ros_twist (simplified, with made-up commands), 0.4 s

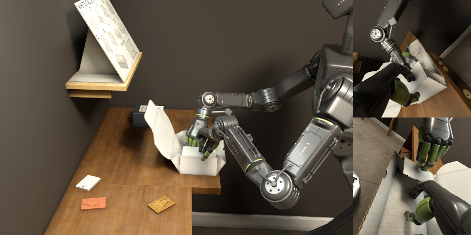R 501 -23 818, 2 0 -100, 8 100 1, 45, tips 14 19 124, 22 82 126, 7 76 125, -10 40 66, -22 39 59. L 457 91 881, 38 5 -93, -30 95 -7, 33, tips 15 -23 124, 23 -68 123, 6 -73 125, -10 -40 66, -21 -39 59. Base. Camera 204 1295 1593, 26 -87 -42, -95 -30 3

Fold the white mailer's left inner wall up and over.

right_twist: {linear: {x: 0.019, y: 0.012, z: 0.028}, angular: {x: 0.04, y: 0.00, z: -0.01}}
right_gripper: {position: 0.055}
right_thumb: {thumb_x: 0.003, thumb_y: -0.008, thumb_z: -0.001}
right_index: {index_x: 0.002, index_y: -0.003, index_z: -0.001}
right_middle: {middle_x: -0.003, middle_y: 0.000, middle_z: 0.000}
right_ring: {ring_x: 0.000, ring_y: 0.000, ring_z: 0.000}
right_little: {little_x: 0.000, little_y: 0.000, little_z: 0.000}
left_twist: {linear: {x: 0.010, y: -0.023, z: 0.049}, angular: {x: -0.10, y: -0.06, z: -0.03}}
left_gripper: {position: 0.011}
left_thumb: {thumb_x: 0.000, thumb_y: -0.017, thumb_z: -0.003}
left_index: {index_x: -0.001, index_y: 0.009, index_z: 0.001}
left_middle: {middle_x: 0.000, middle_y: 0.008, middle_z: -0.002}
left_ring: {ring_x: 0.000, ring_y: 0.000, ring_z: -0.003}
left_little: {little_x: 0.000, little_y: 0.000, little_z: -0.003}
cmd_vel: {linear: {x: -0.001, y: 0.000}, angular: {z: 0.001}}
